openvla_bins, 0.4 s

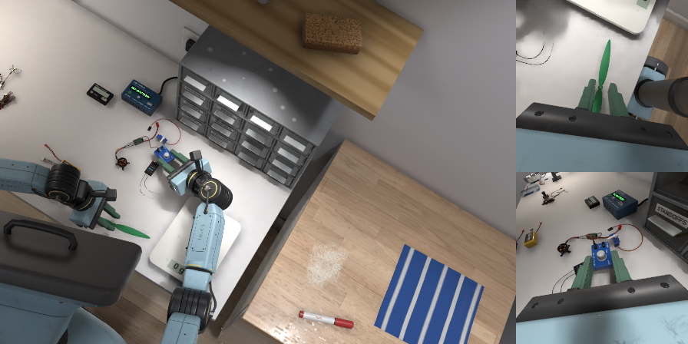R -249 -38 1554, -68 -46 57, 72 -58 38, 33. L -381 129 1461, 34 50 80, -31 86 -41, 24. Camera 1479, 17 -38 -91

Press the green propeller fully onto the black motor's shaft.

137 127 139 129 126 122 0 127 133 142 128 128 127 56
